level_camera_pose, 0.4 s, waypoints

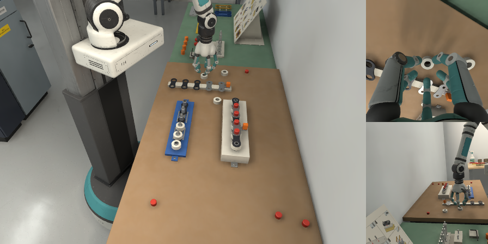R 104 718 1150, 0 100 0, 79 0 -62, 47, tips 0 -31 146, 30 -10 147, 18 25 147, -19 26 146, -30 -9 146. Base. Camera 1620, 0 69 72, 100 0 0
R526679538500600500579500438047t500500500i500500500m500500500r500500500l500500500 B500500500

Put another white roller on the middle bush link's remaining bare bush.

R527689537500600500579500438047i501500500r500501500
